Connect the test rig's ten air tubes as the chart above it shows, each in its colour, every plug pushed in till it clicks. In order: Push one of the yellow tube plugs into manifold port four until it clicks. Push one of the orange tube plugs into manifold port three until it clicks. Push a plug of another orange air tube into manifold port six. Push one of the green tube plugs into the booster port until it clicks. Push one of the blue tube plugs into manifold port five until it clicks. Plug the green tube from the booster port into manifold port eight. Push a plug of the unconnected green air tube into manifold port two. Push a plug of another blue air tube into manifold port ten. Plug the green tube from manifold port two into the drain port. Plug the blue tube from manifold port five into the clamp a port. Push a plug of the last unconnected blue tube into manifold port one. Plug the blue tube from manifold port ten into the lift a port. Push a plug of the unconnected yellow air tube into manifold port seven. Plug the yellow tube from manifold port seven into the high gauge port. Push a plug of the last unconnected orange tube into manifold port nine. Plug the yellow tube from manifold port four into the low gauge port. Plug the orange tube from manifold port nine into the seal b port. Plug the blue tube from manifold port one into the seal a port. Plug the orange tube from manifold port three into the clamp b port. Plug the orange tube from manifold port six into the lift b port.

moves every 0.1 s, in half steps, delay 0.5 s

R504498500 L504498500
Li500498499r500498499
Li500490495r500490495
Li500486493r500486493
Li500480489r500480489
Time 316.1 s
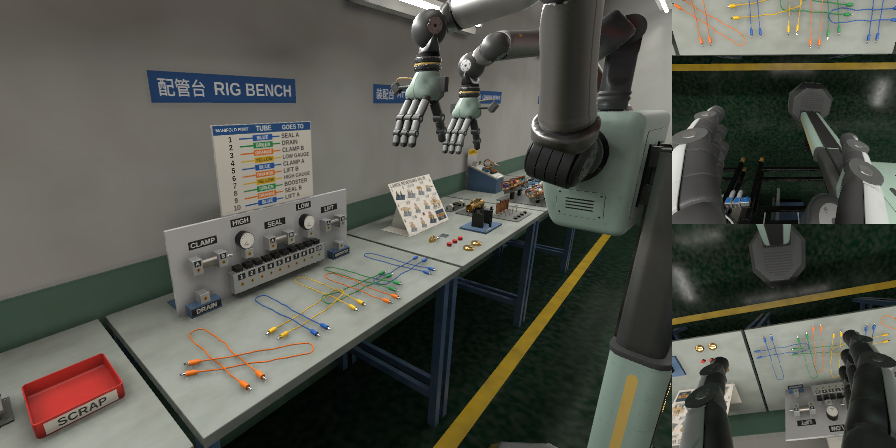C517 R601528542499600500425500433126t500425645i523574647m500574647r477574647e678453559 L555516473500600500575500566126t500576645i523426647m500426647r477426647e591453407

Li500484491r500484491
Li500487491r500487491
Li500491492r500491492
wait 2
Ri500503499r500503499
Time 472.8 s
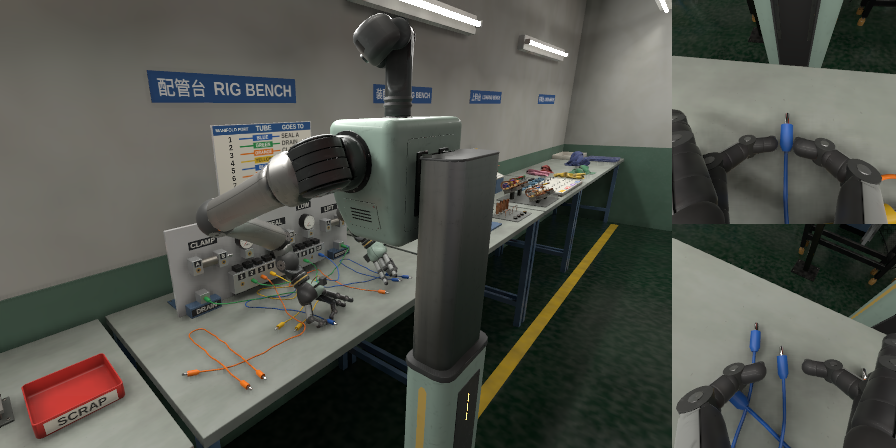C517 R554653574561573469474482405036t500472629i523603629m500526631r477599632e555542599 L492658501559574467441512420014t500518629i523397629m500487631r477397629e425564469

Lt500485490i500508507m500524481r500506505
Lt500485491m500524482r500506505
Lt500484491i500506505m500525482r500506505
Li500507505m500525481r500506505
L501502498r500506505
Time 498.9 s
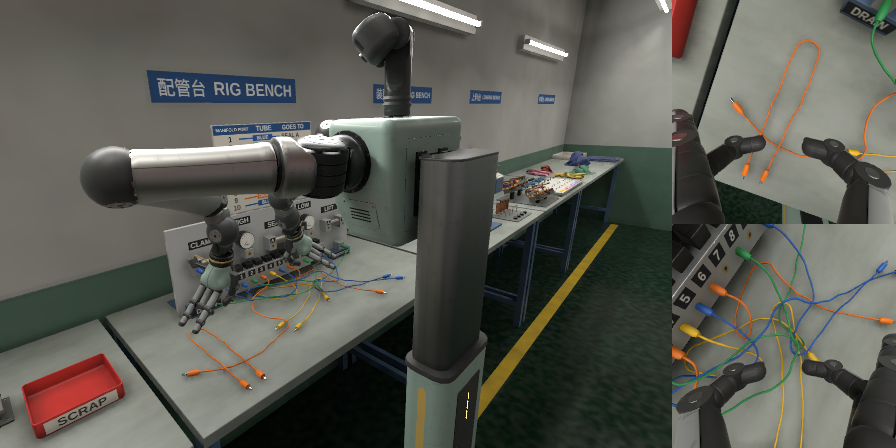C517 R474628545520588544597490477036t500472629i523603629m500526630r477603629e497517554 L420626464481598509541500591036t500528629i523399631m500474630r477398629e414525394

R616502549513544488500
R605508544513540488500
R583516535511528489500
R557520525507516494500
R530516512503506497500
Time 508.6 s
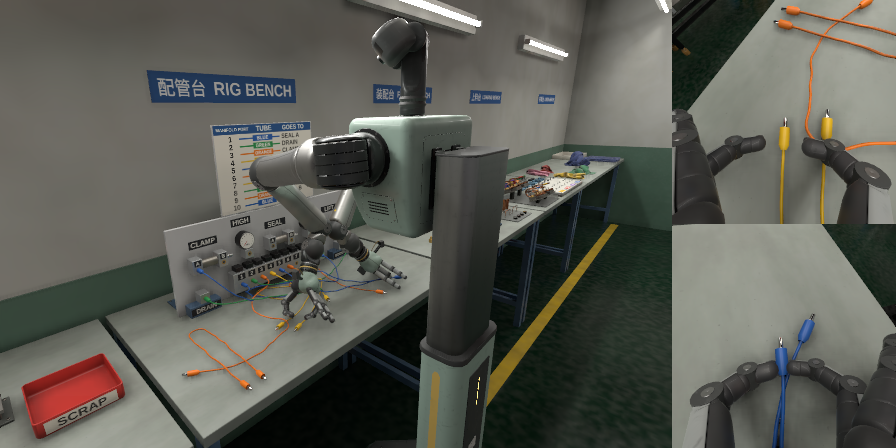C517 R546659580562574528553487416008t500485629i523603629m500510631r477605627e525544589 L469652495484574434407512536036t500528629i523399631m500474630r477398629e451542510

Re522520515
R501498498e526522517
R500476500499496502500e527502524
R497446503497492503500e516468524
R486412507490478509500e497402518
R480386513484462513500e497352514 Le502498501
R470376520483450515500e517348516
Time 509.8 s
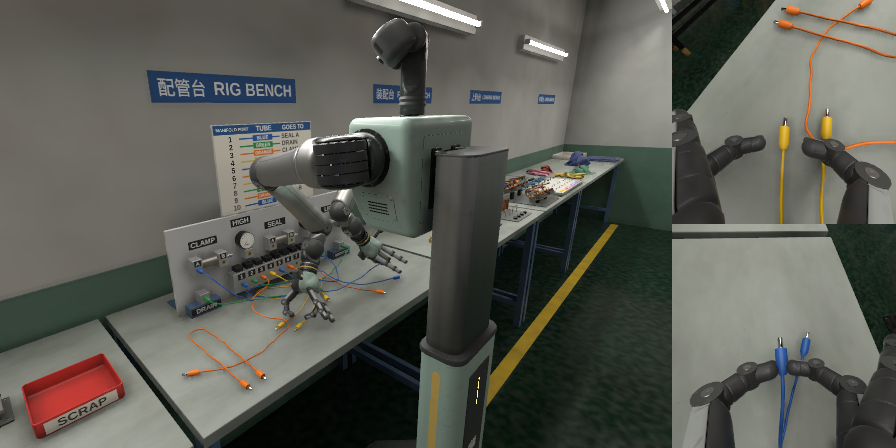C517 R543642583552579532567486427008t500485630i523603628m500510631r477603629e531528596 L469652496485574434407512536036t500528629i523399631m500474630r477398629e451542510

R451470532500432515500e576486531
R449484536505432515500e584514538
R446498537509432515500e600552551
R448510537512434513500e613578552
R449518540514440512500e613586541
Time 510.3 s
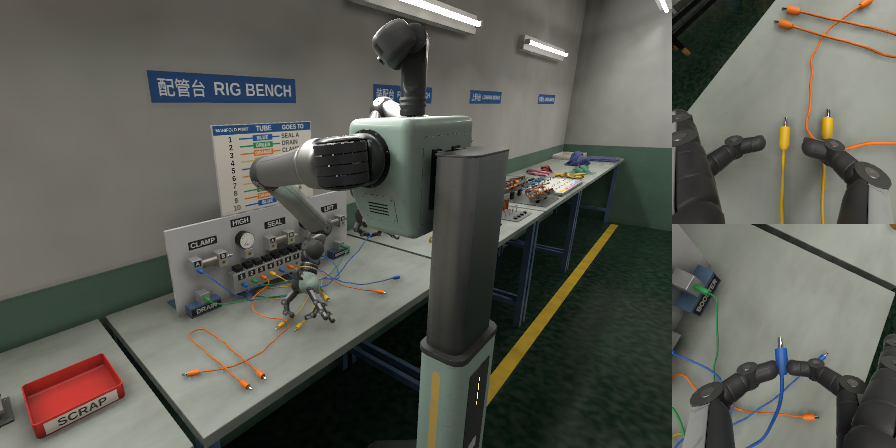C517 R531617591516589542598492480008t500485630i523603628m500510631r477603629e546499601 L469652495484574434407512536036t500528629i523399631m500474630r477398629e451542510

R451522543517450511500e606576526
R451522543517458511500e594566514
R448520544515466510500e577562507
R454516540510478506500e551558503
R464510531505490504500e522540498
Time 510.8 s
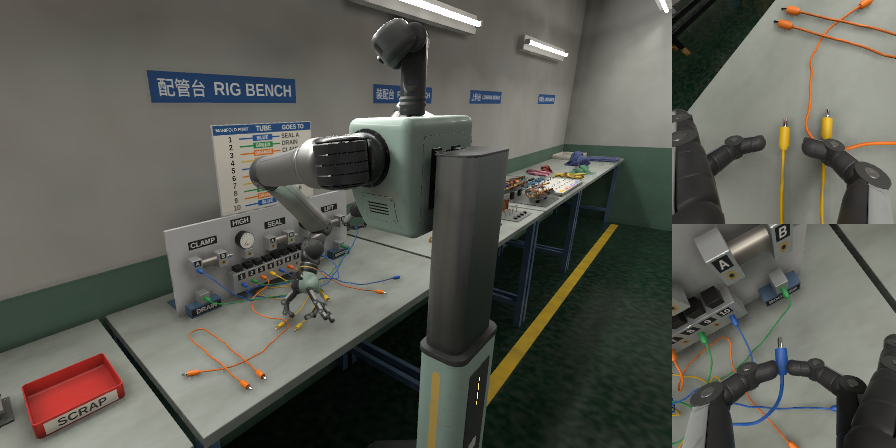C517 R516614601478587545591502542008t500485630i523604628m500510631r477603629e571506611 L469652495484574434407512536036t500528629i523399631m500474630r477398629e451542510

R478504517
R491502505
hold
hold
R501498496
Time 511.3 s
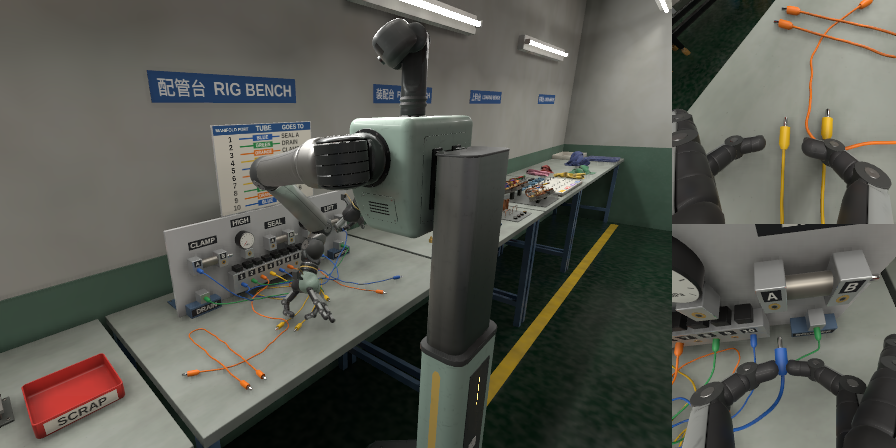C517 R502619614456578545571499571007t500485630i523604628m500510631r477603629e591523615 L469652495484574434407512536036t500528629i523399631m500474630r477398629e451542510

hold
hold
hold
hold
R491498501 L502504494i500498498m500501500
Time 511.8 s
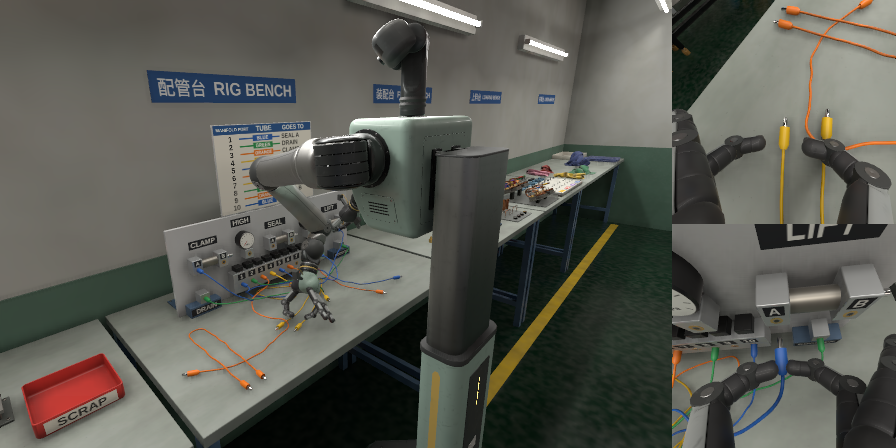C517 R499620617455577544570500571007t500485630i523604628m500510631r477603629e592525615 L469652495484574434407512536036t500528629i523399631m500474630r477398629e451542510

R484498507 L503510493t500496500m500504500e509500506
R481498510 L503514493m500505500e516498513
R484498507 L502516494t500496500m500505500e516502513
R490498504 L501518496t500497500m500505500
R492498503 L501518498t500497500m500505500
R491496505 L501514498m500505500
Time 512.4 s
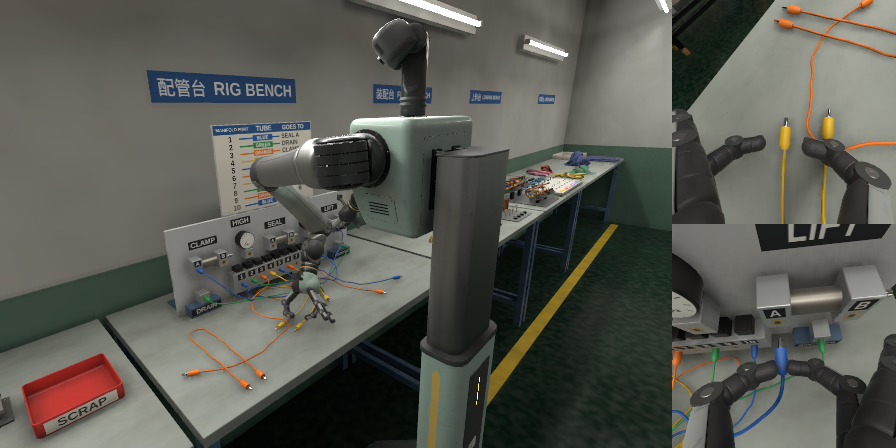C517 R498620617455577544570500571007t500485630i523604628m500510631r477603629e591525615 L469653495484574434407512536036t500528629i523400631m500474630r477398629e451542510

R491498505 L501510496t500497499m500505500
L499506497t500496499m500505500
R496498499 L501504498t500496500m500505500
L501504496t500496500m500505500
Lt500496500m500505500
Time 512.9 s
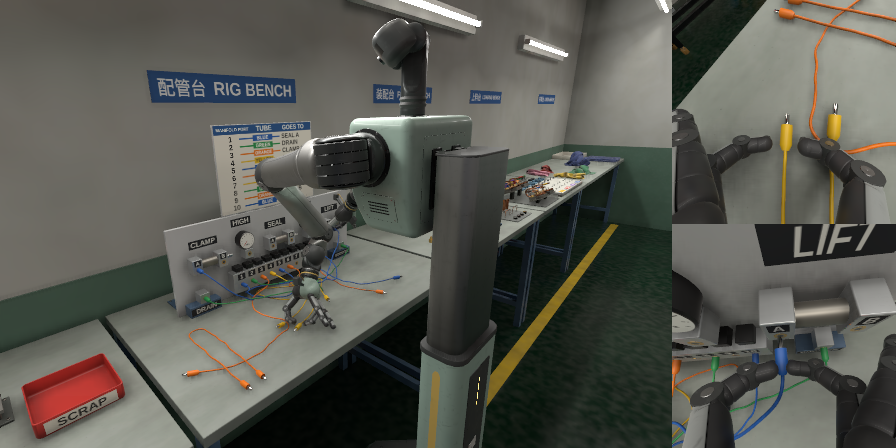C517 R495620620455577544570500571007t500485630i523604628m500510631r477603629e588524615 L470658495484574434407512536024t500523629i523400632m500481630r477398629e454544512

Lt500496500m500505500
Lt500496500m500505500
Lt500501500m500501499
Lt500497499i500498499m500506497r500502502
R496496500 Li500500499r500503503
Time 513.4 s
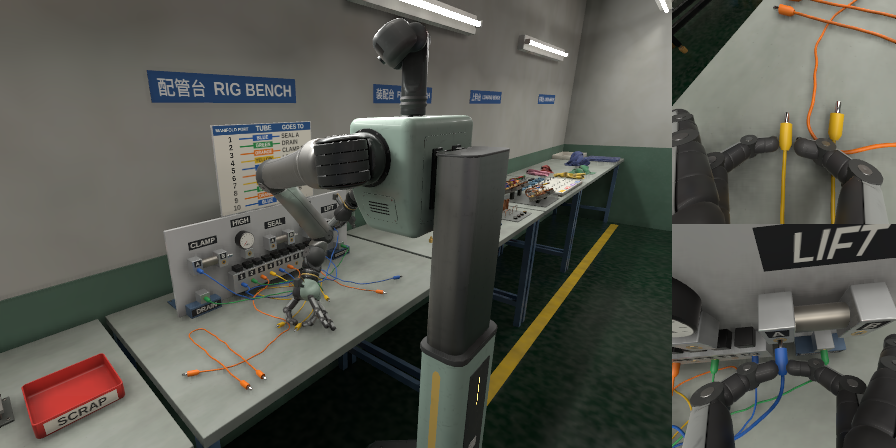C517 R494620621455577544570500571007t500485630i523604628m500510631r477603629e588525615 L470659495484574434407511536013t500519629i523400632m500488630r477398629e454545512

R491496507 Li500501500
R485496511 Lt500496499i500503502m500506497
R482496512
R481492514500502500500
R480492518 Li500502502
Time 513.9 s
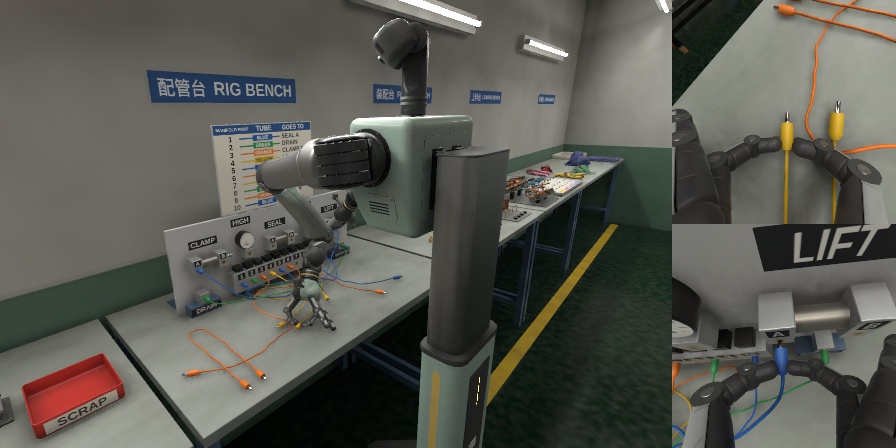C517 R494620621455577544570500571007t500485630i523604628m500510631r477603629e587525615 L470659495484574434407512536009t500517628i523400631m500491630r477398630e454545512

R480494518
R483494515 L499502497500502500500
Ri500498502
hold
Ri500498501
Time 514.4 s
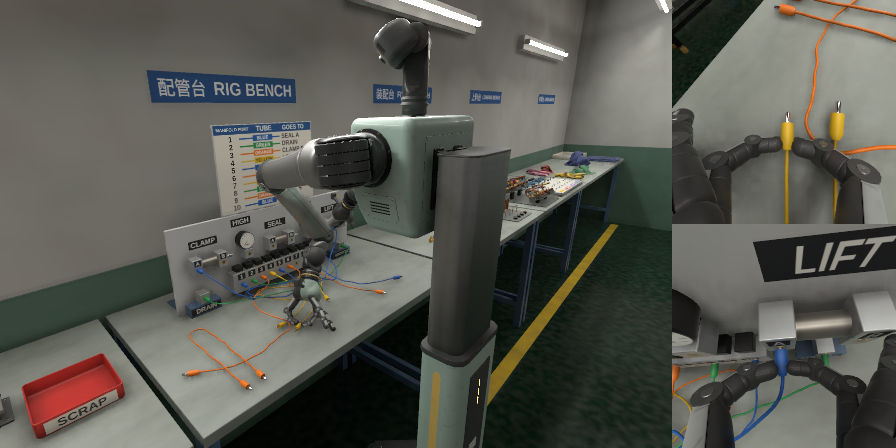C517 R492620622455578544570500571008t500485630i523604628m500510631r477603629e586524615 L470659494484574434407512536008t500517628i523403633m500491631r477399631e454545512

Ri500500499
hold
hold
hold
hold
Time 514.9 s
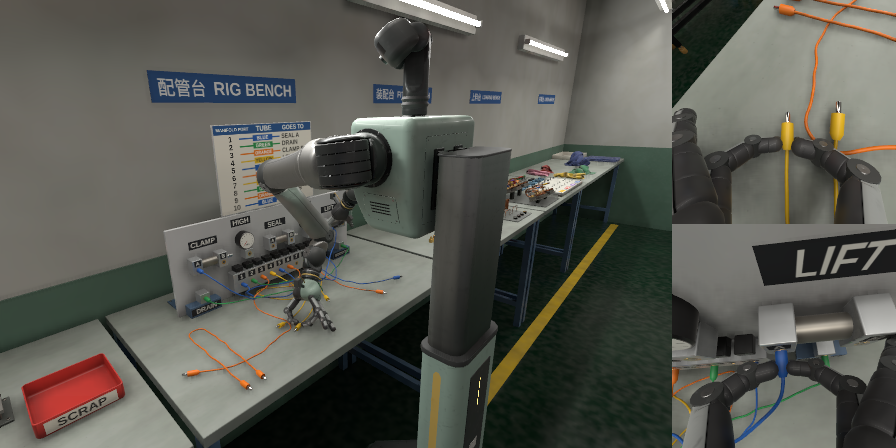C517 R492620623456578544571500571008t500485629i523604627m500510631r477603629e585524615 L470659494484574435408512536008t500517628i523404634m500491631r477399631e455545512

Lt500496498i500501501m500507496r500502502
hold
Lt500495498i500502502m500509495r500503502
hold
Lt500494497i500501500m500511494r500503503
Lt500493497i500499499r500506505
Lm500512493
Lt500492496m500513492
Lt500491496m500514492r500504503
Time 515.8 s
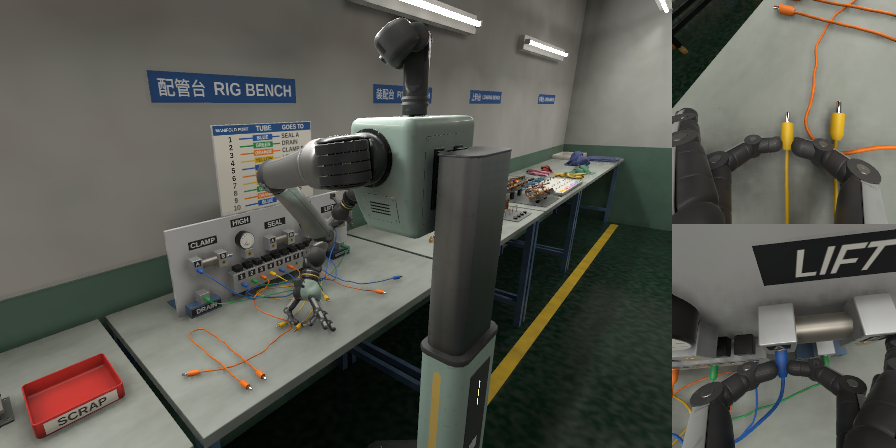C517 R492620623456578544571500571008t500485629i523604627m500510631r477603629e585524615 L470659494484574435408512536008t500517628i523405635m500491631r477400632e455545512

hold
Lt500490495i500498498m500515490r500505504
Lm500516490r500506505
Lt500489495i500498499m500517489
Lt500489494m500518488r500505504
hold
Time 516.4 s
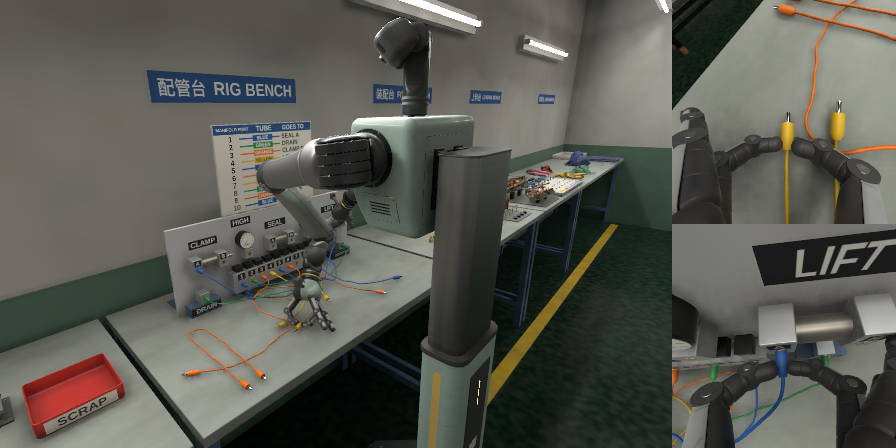C517 R492620623456578544571500571008t500485629i523604627m500510631r477603629e585524615 L470659494484574434408512536008t500517628i523407637m500491631r477401633e455545512

Lt500488493i500499499m500520487
hold
Lt500487493i500493494m500520486r500495496
Li500490492r500492493
Li500491492r500490491
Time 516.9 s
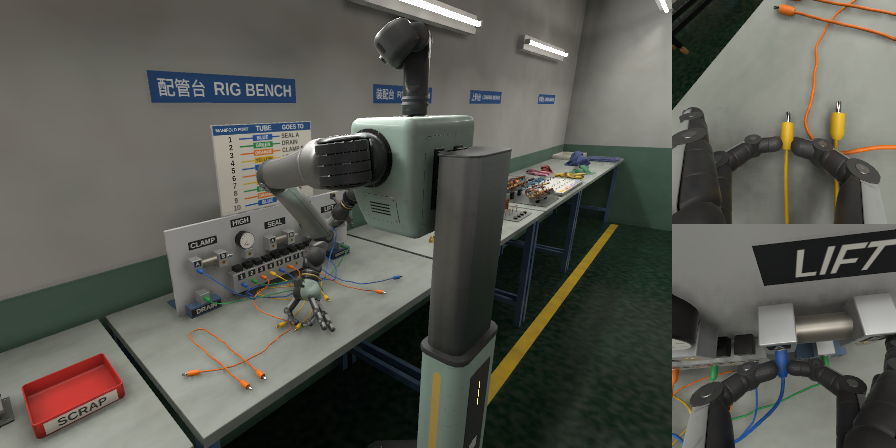C517 R492620623456578544571500571008t500485629i523604627m500510631r477603629e585524615 L470658494484574434408513536007t500516629i523407638m500491631r477402633e454545512

Lr500494494
Lr500500499
Lr500503503
Lr500505505
hold
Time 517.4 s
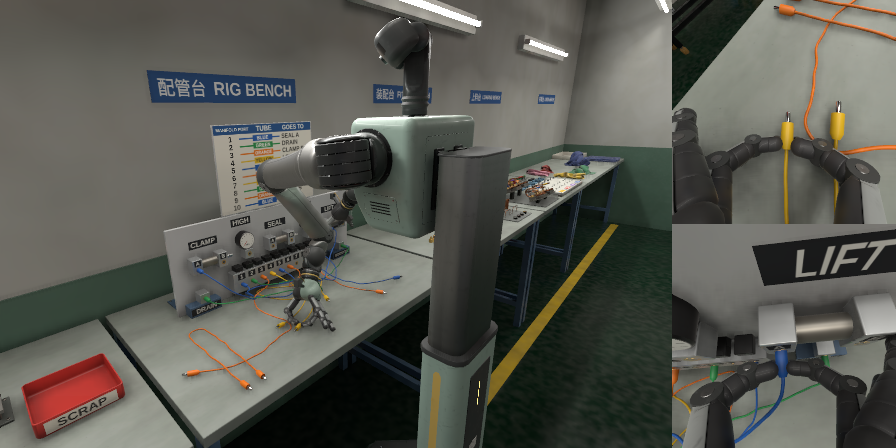C517 R492620623456578544571500571008t500485629i523604627m500510631r477603629e585524615 L470658494484574434408513536007t500516629i523402633m500491631r477399631e454545512

hold
hold
R490494509t500513492i500499501m500480486 L497480501501502498500
R495494502t500504498i500500501m500493497 L497454507504508495500
R499494497t500499500i500501500m500500501 L500428528511524489500
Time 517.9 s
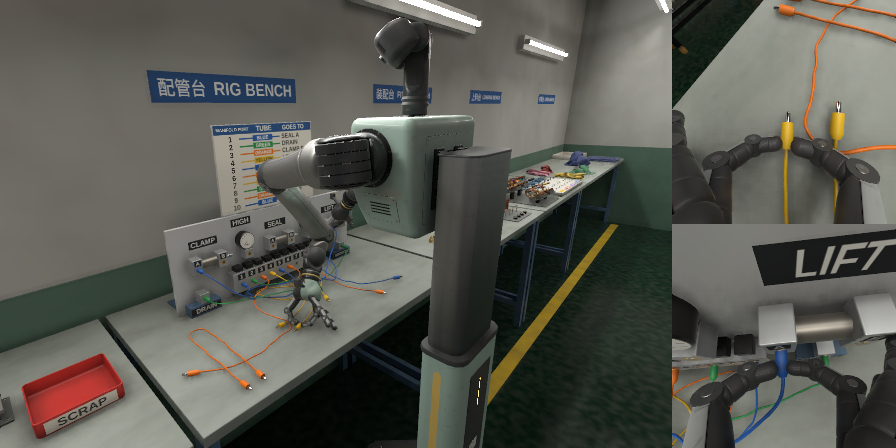C517 R492620623456578544571500571008t500485629i523604627m500510631r477603629e585524615 L470658494484574435408512536007t500516629i523397628m500491631r477396628e455545512

R503490493i500499500m500501500 L505412545515542484500
R516476483t500498500i500500499 L511414563519552484500
R532464468496502499500t500498500i500499501m500501499 L515426575519558484500
R556462447489508491500t500496500m500505500 L518442585519560486500e534424518
R576468429480514485500t500494500i500503497m500508500 L518456589517562490500
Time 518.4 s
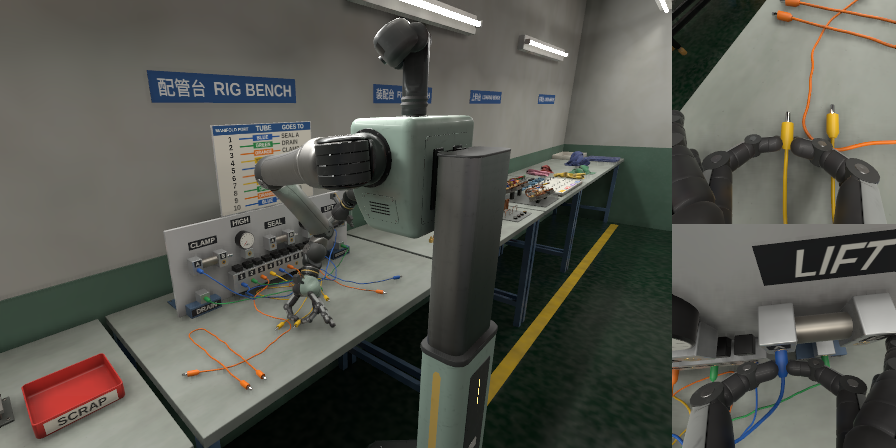C517 R492620623456578544571500571008t500485630i523604627m500510631r477603629e585524615 L470654495483575436409513539007t500516629i523397628m500491632r477399631e453541511

R585486422475518481500t500491500i500502498m500510499e503472497 L515472590516564493500
R591504418472522478500t500490500i500501499m500511499e494478498 L514482594515564495500
R594520417472522478500m500509499e494490500 L513492596515564500500e533490515
R592530421475522477500i500501499m500506500 L511502595514564503500e520514515
R586538427479520478500t500498500 L508514594514564508500e512536513
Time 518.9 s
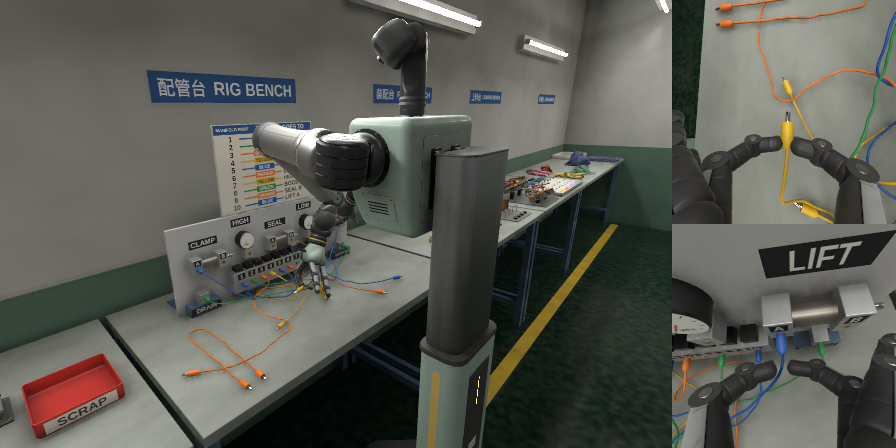C517 R498614616458580542573502569011t500483629i523602630m500512631r477603629e589521615 L472634515470587462440514579007t500516629i523397628m500491632r477399631e455517514

R571540436481516482500 L506522593513564512500e504546510
R548538457487512488500i500501499 L499530588513564516500e499564508
R528532474492506493500 L491538587511562520500e487576499
R512520486 L480544581511558522500e477580493
L472544570511550522500e468576483
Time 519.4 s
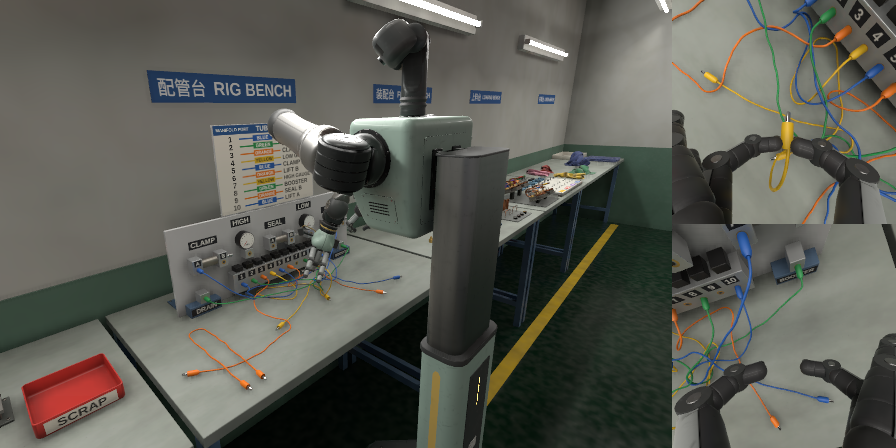C517 R523616595479594527584503554035t500473629i523602629m500525630r477603629e590517615 L476630542459591495496504600007t500516629i523397628m500491632r477399631e465511519

L464538557508536518500e466566478
L461530544506524513500e467554474
L466520531e471542475
L473510519e476528480
L486504507e486516488
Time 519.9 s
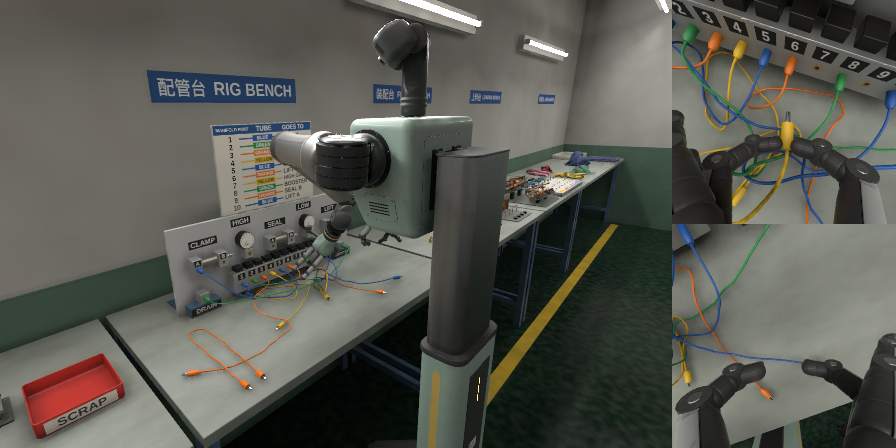C517 R535625585490598518589501545037t500472629i523602630m500526631r477603629e589521615 L475639567453583529552499585007t500516629i523397628m500491632r477399631e464528520

L494500500502500501500e493506495
hold
hold
L501500496
hold
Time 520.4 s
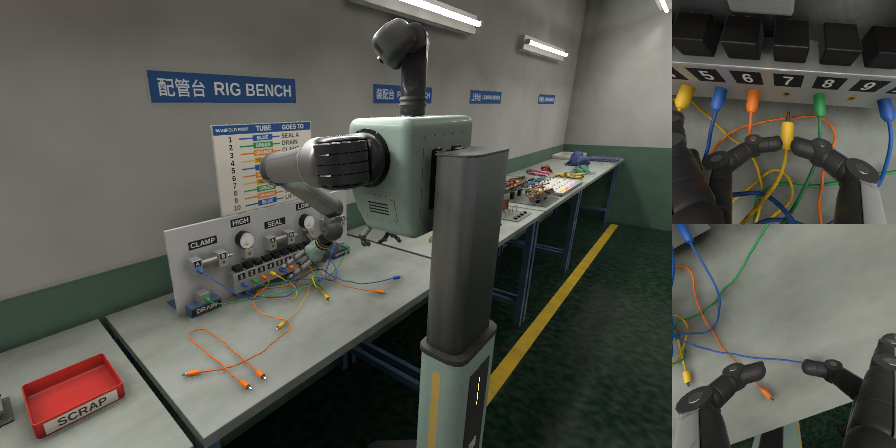C517 R534625585490598518589500546037t500472629i523602630m500526631r477603629e589521615 L466646580453578542568502573007t500516629i523397628m500491632r477399631e457540514

hold
hold
hold
hold
L500498496
